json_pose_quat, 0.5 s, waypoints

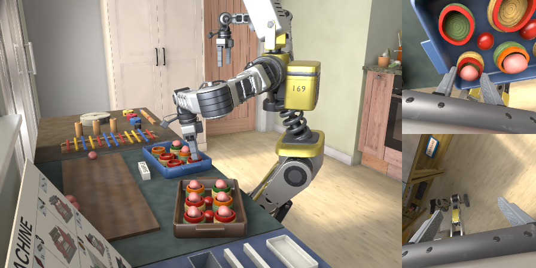R 349 -308 311, 0 0 -100, 0 -100 0, 110. L 255 293 57, -16 -6 -99, 36 -93 0, 47. Base. Camera -219 1364 502, 37 -88 -30, -92 -38 -2
{"right": {"position": [0.349, -0.308, 0.311], "rotation": [0.000, -1.000, 0.000, 0.000], "gripper": 0.110}, "left": {"position": [0.255, 0.293, 0.057], "rotation": [0.015, 0.980, 0.181, -0.084], "gripper": 0.047}, "base": [0.000, 0.000, 0.000]}

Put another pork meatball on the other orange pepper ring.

{"left": {"position": [0.333, 0.309, 0.093], "rotation": [0.007, 0.984, 0.175, -0.042]}}
